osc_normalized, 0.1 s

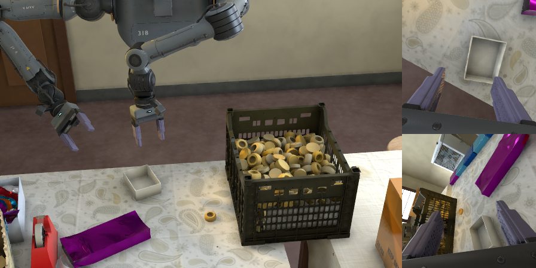R 373 -293 203, 80 51 -32, 12 -65 -75, 80. L 375 -71 183, 13 5 -99, 36 -93 0, 70. Camera 1982 -47 1284, -82 7 -56, 10 100 -1

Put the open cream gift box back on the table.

done
